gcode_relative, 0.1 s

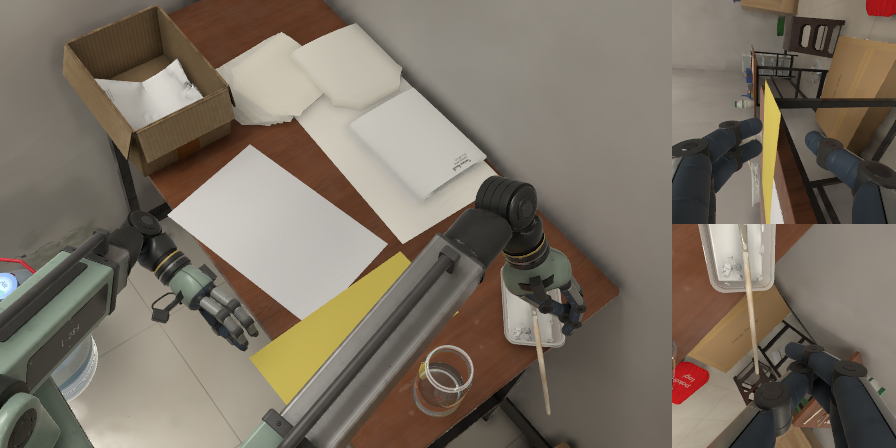R 767 -151 182, 24 -51 -82, 72 -47 50, 0, tips 0 27 140, 12 9 148, -12 10 149. L 425 158 3, 20 -95 -24, -5 24 -97, 39, tips 0 29 146, 12 -28 146, -12 -28 146. Camera 168 -281 1155, 38 39 -84, 79 -61 8

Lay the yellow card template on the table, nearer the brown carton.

T2 G91 G1 X1.0 Y-4.9 Z0.0 A0.0 B0.0 C0.0 S29.8
T2 M100 (thumb) 0.0 -3.0 0.0
T2 M100 (index) 0.0 2.5 0.0
T2 M100 (middle) 0.0 2.6 0.0
